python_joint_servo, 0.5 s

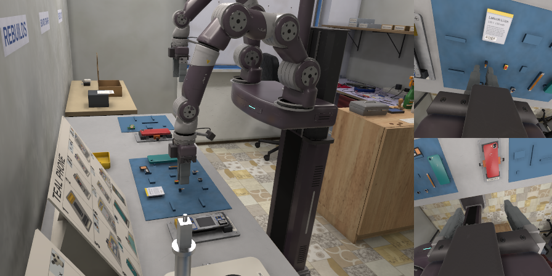R joints 8 0 15 121 0 44 -8, 345 -228 283, 0 0 -100, 0 -100 0, 94. L joints 4 37 34 90 -2 19 -2, 438 215 51, 0 1 -100, 0 -100 -1, 17. Torso joints 754. Base. Camera 690 1092 534, -32 -88 -35, -94 32 6
right.servo_j([0.136, 0.000, 0.256, 2.118, -0.002, 0.768, -0.135])
right.gripper.move(0.094)
left.servo_j([0.064, 0.643, 0.597, 1.571, -0.029, 0.328, -0.036])
left.gripper.move(0.017)
torso.move(0.754)
base.move(0.000, 0.000, 0.000)

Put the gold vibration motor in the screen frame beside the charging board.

right.servo_j([0.136, -0.001, 0.256, 2.119, 0.000, 0.768, -0.137])
left.servo_j([-0.089, 0.700, 0.573, 1.505, -0.001, 0.357, 0.082])
